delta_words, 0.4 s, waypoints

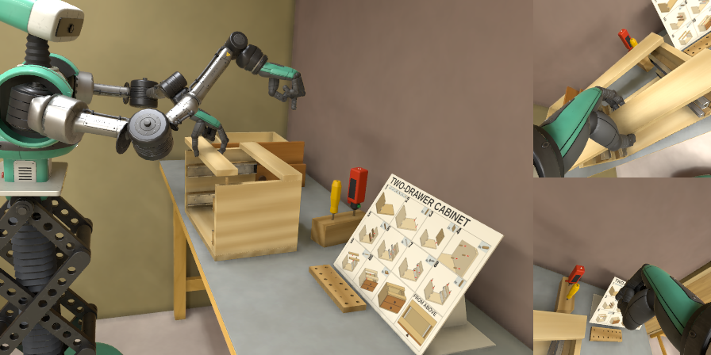R 83 215 1356, 33 94 1, 94 -33 4, 0, tips 21 44 81, 18 48 125, 6 44 74, -10 40 66, -22 39 60. L -154 383 1461, -1 100 -1, -94 -1 -35, 55, tips 16 -12 124, 24 -82 125, 6 -82 125, -10 -43 56, -22 -42 51. Base. Camera 646, 2 30 95, 100 -5 0

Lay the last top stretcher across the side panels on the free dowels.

R right 0 tipaway 0t501501500i500500500m500500500r500500500l501500500 L down 9 away 1 tipaway 0 close 14t501479497i498510499m500510498r500500500l500500500 B500499500
